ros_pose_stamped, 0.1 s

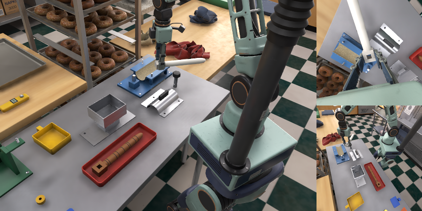R 506 32 156, 0 0 -100, -96 28 0, 35. Base. Camera -368 606 822, 63 -41 -66, -52 -86 5
pose: {position: {x: 0.5055, y: 0.0322, z: 0.1557}, orientation: {x: 0.600, y: -0.800, z: -0.001, w: 0.000}}
gripper: {position: 0.0354}
base: {forward: 0.0000, left: 0.0000, turn_left: 0.000}

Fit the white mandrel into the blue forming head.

pose: {position: {x: 0.5263, y: 0.0626, z: 0.1557}, orientation: {x: 0.742, y: -0.671, z: -0.001, w: 0.000}}
gripper: {position: 0.0236}
base: {forward: -0.0002, left: 0.0001, turn_left: 0.000}
